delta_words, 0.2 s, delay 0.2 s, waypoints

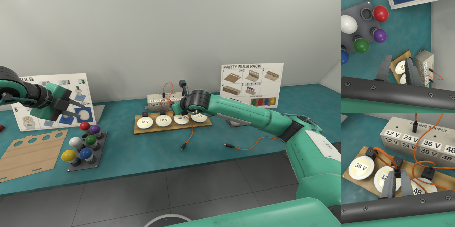R 9 415 496, -48 65 59, 76 -3 65, 11. L -365 321 365, 16 84 52, 31 -54 78, 28. Base. Camera 540, 0 68 74, 100 0 0

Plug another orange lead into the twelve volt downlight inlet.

R left 10 down 19 away 4 tipaway 1 cw 1 tipleft 2 close 11 L up 1 B500500500
